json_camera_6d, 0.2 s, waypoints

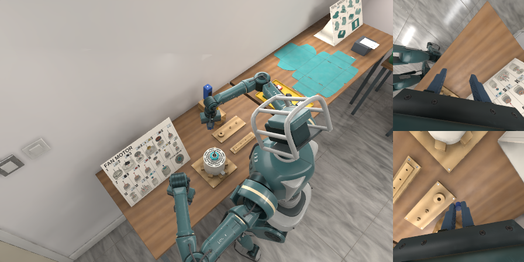R 81 -24 1547, 4 57 82, -98 16 -7, 14. L -61 312 1192, 4 57 82, -94 -25 22, 55. Base. Camera 2147, -4 -57 -82
{"right": {"position": [0.081, -0.024, 1.547], "rotation": [0.176, 0.802, -0.570, -0.984, 0.164, -0.073], "gripper": 0.014}, "left": {"position": [-0.061, 0.312, 1.192], "rotation": [-0.336, 0.779, -0.528, -0.941, -0.255, 0.223], "gripper": 0.055}, "base": [0.000, 0.000, 0.000]}

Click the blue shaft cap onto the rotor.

{"right": {"position": [0.082, -0.009, 1.488], "rotation": [0.177, 0.800, -0.573, -0.983, 0.167, -0.071], "gripper": 0.000}, "left": {"position": [-0.061, 0.312, 1.192], "rotation": [-0.336, 0.780, -0.528, -0.941, -0.255, 0.223], "gripper": 0.055}, "base": [0.000, 0.000, 0.000]}
